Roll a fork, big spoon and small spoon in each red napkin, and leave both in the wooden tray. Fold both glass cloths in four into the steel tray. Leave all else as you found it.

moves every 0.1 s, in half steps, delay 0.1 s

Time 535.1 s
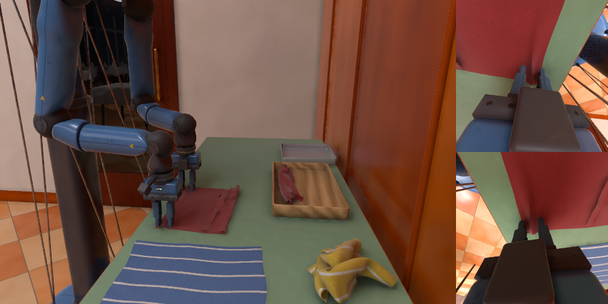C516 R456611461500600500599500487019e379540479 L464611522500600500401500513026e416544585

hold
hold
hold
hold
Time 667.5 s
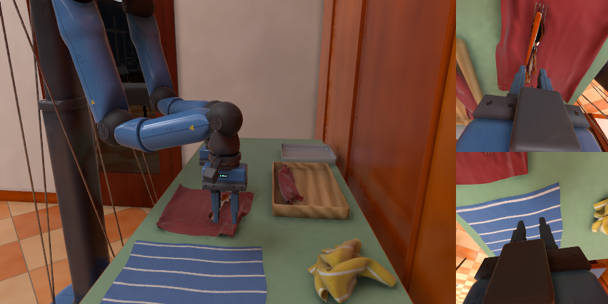C516 R499588422500600500599500487030e430541460 L492595485500600500401500517028e444536549

R500508530 L520500526
R500510542 L529500531500498500500
R501514551 L535502538
R501516558500500500504 L538502543500498500508
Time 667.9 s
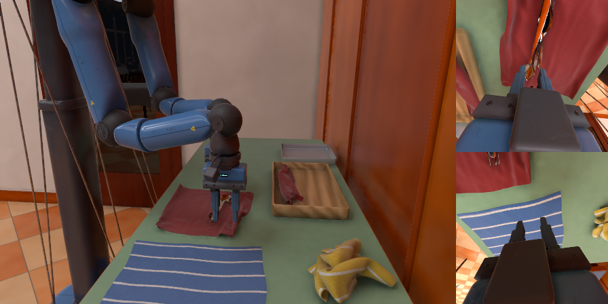C516 R499590429500600500599500487034e427542463 L498595491500600500401500516031e445537552

R500516559 L540502544
R500516561 L540502542502498501500
R499516557 L537502539
R501514551502500501504 L534500535500498500504
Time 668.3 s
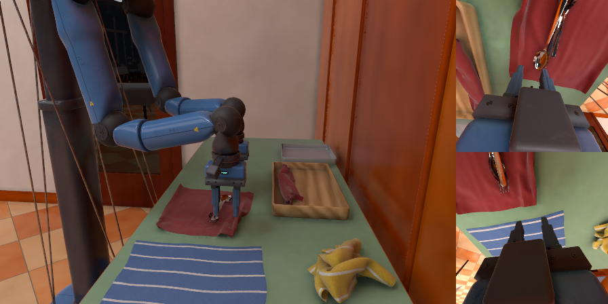C516 R499593441500600500599500487038e424543466 L506595499500600500401500515036e447537554

R500510542 L528500529
R500508532 L521500520501498498500
R498504516 L509500510
R499500504
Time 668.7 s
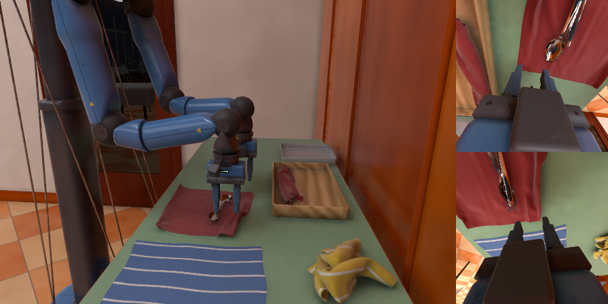C516 R499596451499600500599501487042e422543469 L512596506500600500401500514040e450537556

hold
hold
R503508497 L503508503
R504516495 L506516506
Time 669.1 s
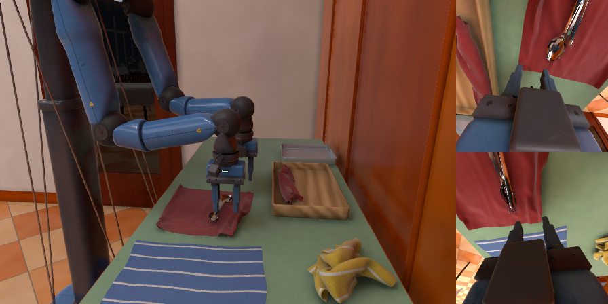C516 R499596451499600500599501487042e422543469 L512596506500600500401500514040e450537556

R505520493 L508522507
R506524489 L508526507
R504528489 L508530507
R503530491499500497496 L509530505500500500495
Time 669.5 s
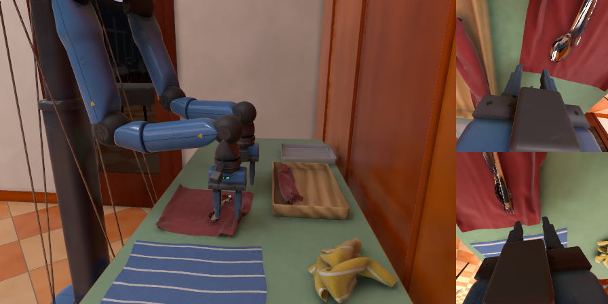C516 R500600449499600500599501487042e423543468 L514601508500600500401500513040e451536556

R503528492 L507528505
R501526496500500500500 L505526504
R501524498 L501526503
R500524500 L499522502
